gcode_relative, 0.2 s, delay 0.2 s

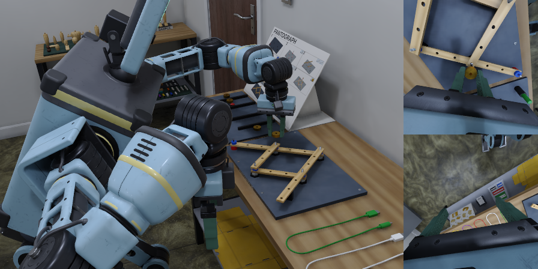R 349 -384 231, 0 -1 -100, 0 100 -1, 110. L 542 208 79, 0 0 -100, -96 29 0, 26. Base. Camera 386 -996 744, -6 88 -48, 100 3 -8

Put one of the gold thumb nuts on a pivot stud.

T2 G91 G1 X-1.0 Y-3.5 Z-3.2 A0.0 B0.0 C0.0 S0.0
